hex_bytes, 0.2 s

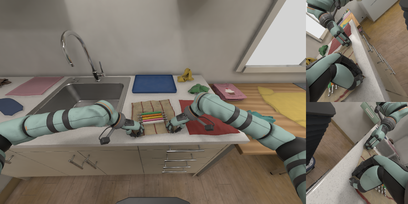R 106 442 267, 0 100 0, -100 0 -1, 6, tips 14 33 101, 17 50 103, 3 55 103. L -81 443 244, 0 100 0, -96 0 -28, 1, tips 14 -37 99, 17 -48 102, 4 -52 103. Base. Head 0 35. Camera 1363, 0 68 73, 100 0 0

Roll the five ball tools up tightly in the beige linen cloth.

7FD80B806800800800FFF80C8AF7B27F47817D38017AB7F17FE7EF7FF800800800FFF8097FA80C80480C805800822801800800800800800
